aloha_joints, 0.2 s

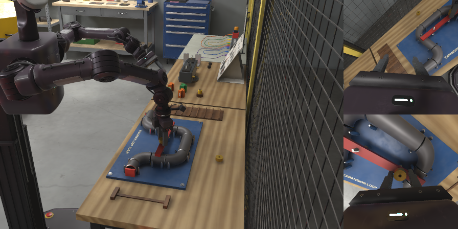R joints 105 4 -128 70 -60 26 -43, 567 -48 77, 0 -1 -100, 35 -94 1, 42. L joints 72 90 -70 113 -42 6 -128, 556 333 237, 66 -39 -64, -73 -54 -42, 67. Torso joints 743. Base. Camera 523 -1260 818, 6 89 -45, 100 -5 2
[1.253, 1.572, -1.217, 1.968, -0.731, 0.109, -2.228, 0.61, 1.826, 0.076, -2.228, 1.216, -1.050, 0.446, -0.758, 0.39, 0.743, 0.000, 0.000, 0.000]

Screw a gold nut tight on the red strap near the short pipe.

[1.253, 1.572, -1.217, 1.968, -0.731, 0.109, -2.228, 0.61, 1.830, 0.082, -2.230, 1.225, -1.040, 0.444, -1.210, 0.39, 0.743, 0.000, 0.000, 0.000]
